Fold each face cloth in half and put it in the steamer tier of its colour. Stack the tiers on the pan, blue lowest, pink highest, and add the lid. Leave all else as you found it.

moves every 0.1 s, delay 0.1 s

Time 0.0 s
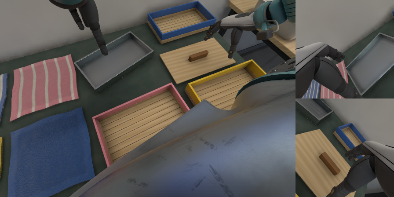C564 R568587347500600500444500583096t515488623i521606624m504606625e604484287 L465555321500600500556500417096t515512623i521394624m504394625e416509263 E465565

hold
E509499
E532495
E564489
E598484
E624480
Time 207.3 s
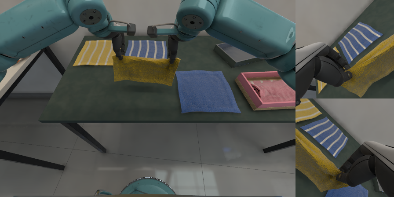C554 R521571346501600500506500600000t514535624i517550625m504550623e586543299 L475571349500600499494499400001t517458622i521441625m504443624e407543300 E500555

hold
hold
hold
hold
hold
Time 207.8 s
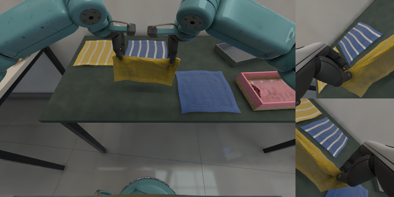C554 R521571346501600500506500600000t514535624i517550625m504550623e586543299 L475571349500600499494499400001t517458622i521441625m504443624e407543300 E500555

hold
hold
hold
hold
hold
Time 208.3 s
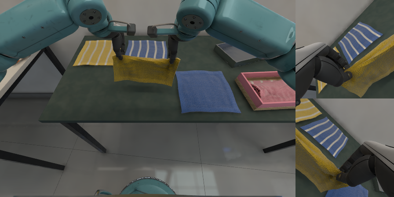C554 R521571346501600500506500600000t514535624i517550625m504550623e586543299 L475571349500600499494499400001t517458622i521441625m504443624e407543300 E500555

hold
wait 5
B500499500
B499496500
B499492500
B498488500
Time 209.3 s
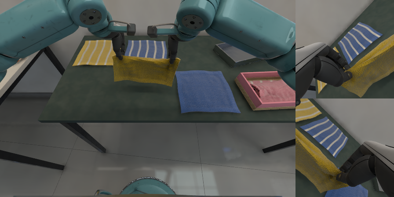C554 R521571346501600500506500600000t514535624i517550625m504550623e587543299 L475571349500600499494499400001t517458622i521441625m504443624e407543300 E500555

B497483500
B496477500
B496473500
B495469500
L500500500 B494464500
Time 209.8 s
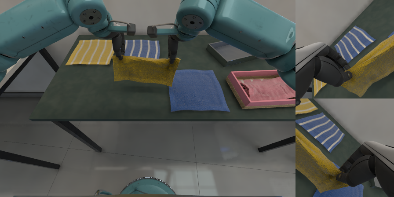C554 R521571346501600500506500600000t514535624i517550625m504550623e587543299 L475571349500600499494499400001t517458622i521441625m504443624e407543300 E500555

B493460499
B493456499
B493452500
B492449500
B491446500
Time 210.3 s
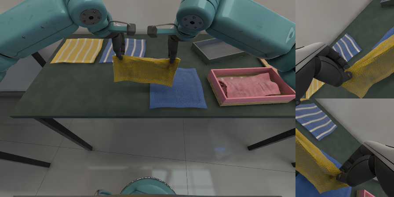C554 R521571346501600500506500600000t514535624i517550625m504550623e587543299 L475571349500600499494499400001t517458622i521441625m504443624e407543300 E500555

B491442500
B490439500
B490437499
B489435499
B489433500
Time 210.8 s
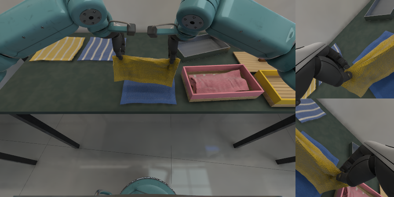C554 R521571346501600500506500600000t514535624i517550625m504550623e587543299 L475571349500600499494499400001t517458622i521441625m504443624e407543300 E500555

B489431500
B489429500
B488428499
B488427499
B488427500
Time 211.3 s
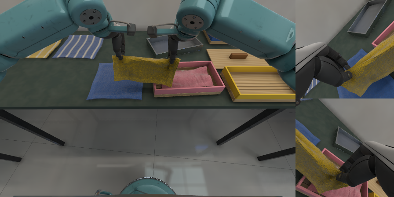C554 R521571346501600500506500600000t514535624i517550625m504550623e586543299 L475571349500600499494499400001t517458622i521441625m504443624e407543300 E500555

B488427500
B488427500
B489427499
B489428499
B489429500
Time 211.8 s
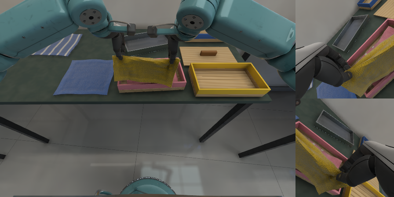C554 R521571346501600500506500600000t514535624i517550625m504550623e586543299 L475571349500600499494499400001t517458622i521441625m504443624e407543300 E500555

B489431500
B489433500
B489435500
B489437500
B490439499
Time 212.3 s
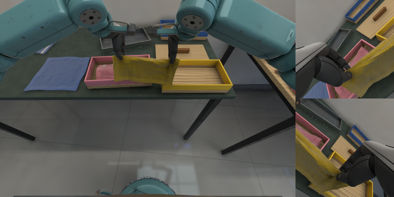C554 R521571346501600500506500600000t514535624i517550625m504550623e586543299 L475571349500600499494499400001t517458622i521441625m504443624e407543300 E500555

B491442499
R500500501 B492446500
B492449500
B492452500
B493456500
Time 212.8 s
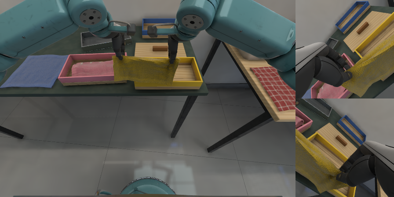C554 R521571346501600500506500600000t514535624i517550625m504550623e586543299 L475571349500600499494499400001t517458622i520441625m504443624e407543300 E500555

B494461500
B494465499
B495469499
B496473500
B496478500
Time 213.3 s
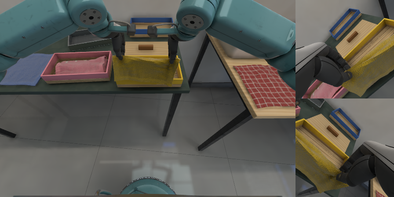C554 R521571346500600500506500600000t514535624i517550625m504550623e586543300 L475571349500600499494499400001t517458622i520441625m504443624e407543300 E500555

B497483500
B498488500
B499492500
hold
hold
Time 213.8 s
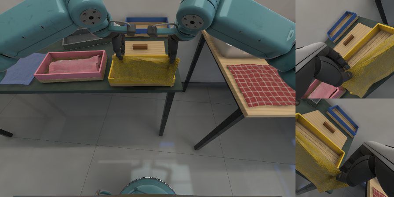C554 R521571346501600500506500600000t514535624i517550625m504550623e586543299 L475571349500600499494499400001t517458622i520441625m504443624e407543300 E500555

hold
hold
hold
hold
hold
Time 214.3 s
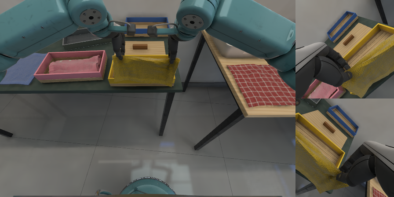C554 R521571346501600500506500600000t514535624i517550625m504550623e586543299 L475571349500600499494499400001t517458622i520441625m504443624e407543300 E500555

hold
hold
hold
hold
hold
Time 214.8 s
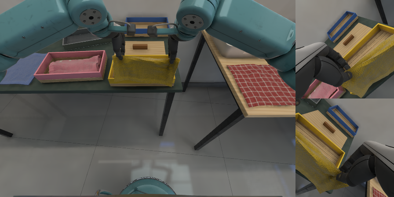C554 R521571346501600500506500600000t514535624i517550625m504550623e586543299 L475571349500600499494499400001t517458622i520441625m504443624e407543300 E500555

R499501500 L499501500
R496507499500499500500 L496507497500499500500
R493514499500498500500 L493514495500498500500
R492517499500498500500 L492518495501498500500
R493518500500498500500 L493518496501498500500
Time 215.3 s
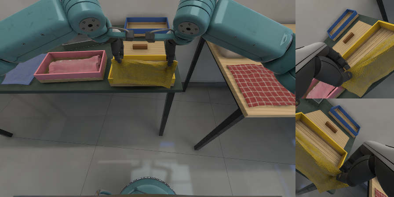C554 R519575346501600500504500600000t514535624i517550625m504550623e586545300 L473575348500600499495499400001t516458622i520441625m504443624e405545299 E500555

R495517501500498501500 L495517498500497500500
R497516503500498501500 L497517500
R499516507501498500500 L498516504501499500500
R499516511502499500500 L499516509502499500500t501488496
R500516517503500500500 L500515516503500500500
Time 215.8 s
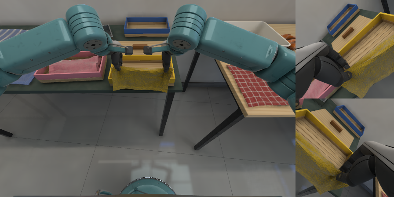C554 R517584348500600501501499600000t514535624i517550625m504550623e585551299 L471584349500600501499501400001t516458622i520441625m504443624e403551297 E500555

R501515521503500500500 L500515522503500500500
R501514523502500500500 L500514524i500511496m500504498
R500514524502500500500 L500514524502500500500
R500514523503500500500e494502501 L500514523503500500500e507503503
R500513522503500500500 L500514522503500500500m501505498
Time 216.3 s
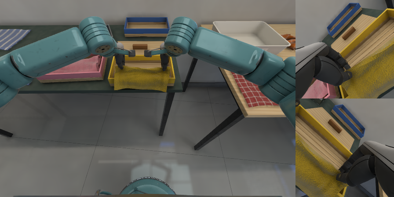C554 R517592360500600505501495600000t514535624i517550625m504550623e582554299 L471592361500600505499505400001t517457623i521440625m504442624e407554298 E500555

R501513521503500500500 L500512522503500500500
R500513521503500500500 L499513521503500500500
R500512520503500500500 L500513519503500500500t500488495
R500511518503500500500 L500512518503500500500
R500511515503500500500 L500510515503500500500
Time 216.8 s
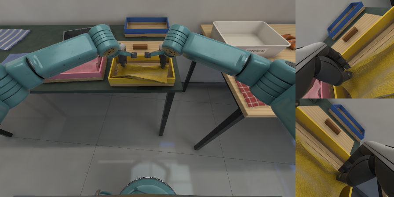C554 R517599371501600510501490600000t514535624i517550625m504550623e578556300 L472599372500600510499510400001t517457622i521440625m504442625e412556299 E500555

R500510512503500501500 L500509513503500500500
R500509511503500500500 L499509511503500500500
R500508510502500500500 L500508510503500500500
R500508510502500500500 L500508510
R500507509503500500500 L500507510502500500500
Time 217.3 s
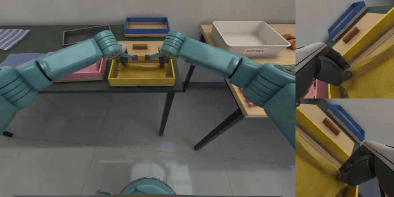C554 R518604378500599514501486599000t514535624i517550625m504550623e575558300 L472604378500599514499514401001t517457622i521440625m504442625e415559300 E500555

R500507510 L500507510502500500500
R500506510502500500500 L500506510502500500500
R500506510 L500506510502500500500
R500505510501500500500 L499505509
R500503506501500500500 L500503506
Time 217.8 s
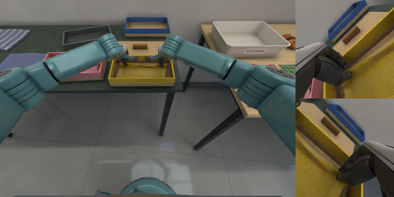C554 R518607382501599516501484599000t514535624i517550625m504550624e572560300 L472607383500599517499517401001t517457622i521440625m504442625e417560300 E500555

R500501502
hold
hold
L499500500
hold
L499501500
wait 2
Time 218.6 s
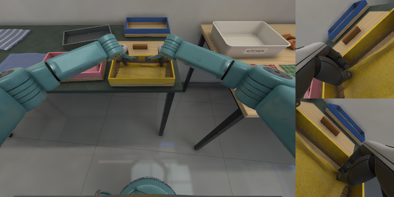C554 R518607384500598517501483598000t514535624i517550625m504550624e571560300 L471607384500599517499517401001t517457622i521440625m504442625e418560300 E500555

L499500500
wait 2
Rt503518494i502486494m501499499 Lt500491496i499510496m500504498
Rt502508497i503497498m500506500 Lt499500499i499504498m500499499
Rt502497499i503509500m500513501 Lt498511501i500497500m500494500
Rt501493500i503514501m500514502 Lt498514502i500495501m500492501
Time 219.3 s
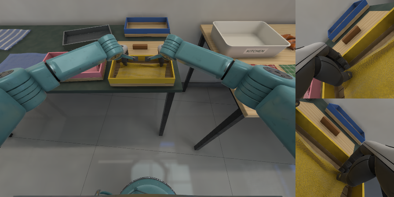C554 R518607384500598517501483598003t515536624i519553625m504555624e571560300 L471607384500599517499517401004t517460622i521440624m504441624e418560300 E500555

Rt501491501i503517500m500511502 Lt498514502i500494501m500492501
Rt500494501i502510500 Lt499508501m500493501
Ri501503499 Lt500503501i500499500
Rm500502500 Lm500497501
hold
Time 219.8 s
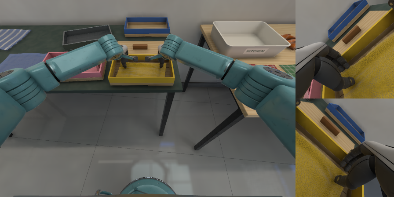C554 R518607384501598517501483598023t515527624i521566625m504566625e571560300 L471607384500599517499517401024t515472625i521435625m504433625e418560300 E500555

Rt500501500i500499500
Rm500499500 Lm500501500
Rm500499500 Lm500502500
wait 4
L501500500
hold
hold
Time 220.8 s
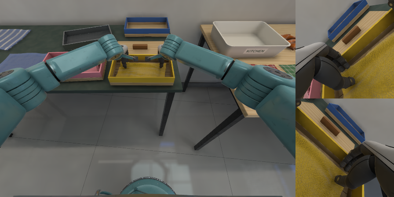C554 R518607384500598517501483598022t515528624i521565625m504565625e571560300 L471607384500599517499517401023t515472625i521435625m504434626e418560300 E500555

hold
R500495500 L500495500e497495501
R500489500e503492502 L500489500e496492502
R500485500 L499485499e496492501
R499484499500500501500 L499484499501500499500e497494501
R499483499 L500483499e497493501
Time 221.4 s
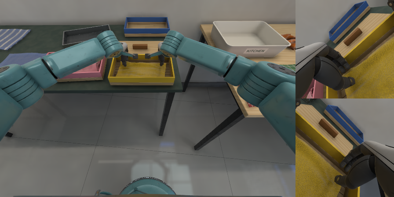C554 R518603383500598517501483598022t515528624i521565625m504565625e572557301 L471603384500599517499517401023t515472625i521435625m504434626e417558301 E500555

R500481499 L500482499500500500500
R501480499497500500500 L499480499497500500500
R501478499495500500500 L499478498495500500500
R501476498494500500500 L499476498494500500500
R502474497494500500500 L498474497494500500500
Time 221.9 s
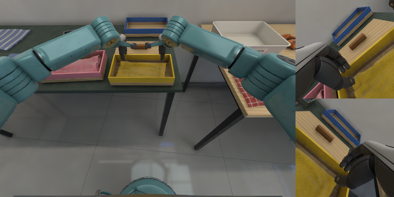C554 R518592383500599513501487599022t515528624i521565625m504565625e572551303 L471592383501599513499513401023t515472625i521435625m504434626e417552302 E500555

R503472496494500500500 L497472496494500500500
R503470496494500500500 L497470496494500500500
R503469495494500499500 L497468495494500500500
R503469495495500500500 L497469495494500500500
R502480496496500500500 L498480496e501485502
